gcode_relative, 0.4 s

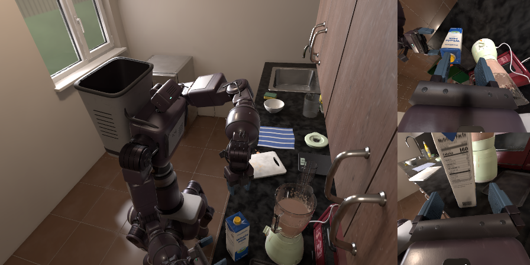R 454 -384 111, 71 71 1, 71 -71 0, 94. L 510 -232 328, 0 -2 -100, 81 59 -1, 52. Camera 613 -850 1054, -29 75 -59, 95 30 -8

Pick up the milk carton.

T1 G91 G1 X1.0 Y1.3 Z-5.8
T2 G91 G1 X0.1 Y-0.3 Z-8.0 A0.2 B0.0 C-0.3 S51.5
